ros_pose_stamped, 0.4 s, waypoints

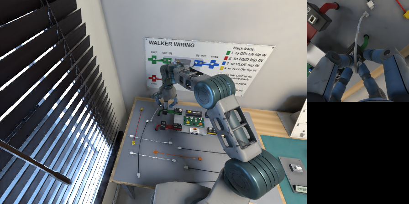R 604 213 120, 1 0 -100, 100 4 1, 2, tips 0 -13 157, 28 0 160, 0 9 157, -29 0 159. Base. Camera 17 178 804, 65 13 -75, 19 -98 0
pose: {position: {x: 0.6038, y: 0.2127, z: 0.1204}, orientation: {x: 0.691, y: 0.723, z: 0.002, w: 0.004}}
gripper: {position: 0.0023}
thumb: {thumb_x: 0.0000, thumb_y: -0.0126, thumb_z: 0.1568}
index: {index_x: 0.0284, index_y: 0.0000, index_z: 0.1596}
middle: {middle_x: 0.0000, middle_y: 0.0087, middle_z: 0.1571}
ring: {ring_x: -0.0293, ring_y: 0.0000, ring_z: 0.1591}
base: {forward: 0.0000, left: 0.0000, turn_left: 0.000}

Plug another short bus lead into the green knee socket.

pose: {position: {x: 0.6032, y: 0.2128, z: 0.1094}, orientation: {x: 0.691, y: 0.722, z: 0.002, w: 0.004}}
gripper: {position: 0.0000}
thumb: {thumb_x: 0.0000, thumb_y: 0.0082, thumb_z: 0.1447}
index: {index_x: 0.0288, index_y: 0.0000, index_z: 0.1597}
middle: {middle_x: 0.0000, middle_y: -0.0228, middle_z: 0.1326}
ring: {ring_x: -0.0294, ring_y: 0.0000, ring_z: 0.1591}
